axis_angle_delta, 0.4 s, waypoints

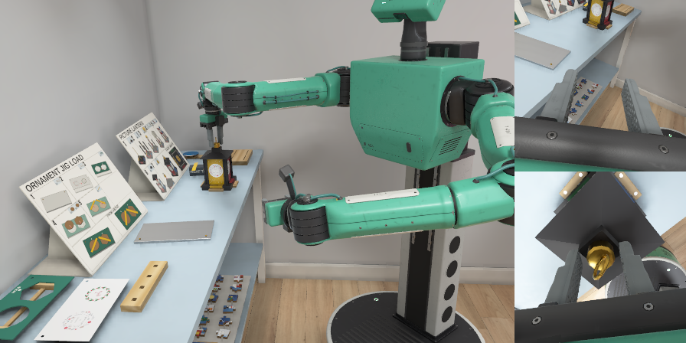R 373 -667 182, 0 0 -100, -97 -25 0, 39. L 609 61 231, -30 -93 -20, -95 31 1, 47. Base. Camera 1156 821 637, -52 -79 -33, -83 56 -5

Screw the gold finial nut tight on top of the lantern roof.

right position: -0.1 0.0 0.0; rotation: 0.00 0.00 1.00 47.3
left position: 0.0 0.0 0.0; rotation: 0.76 -0.21 0.62 0.5
base: 0.0 0.0 0.0
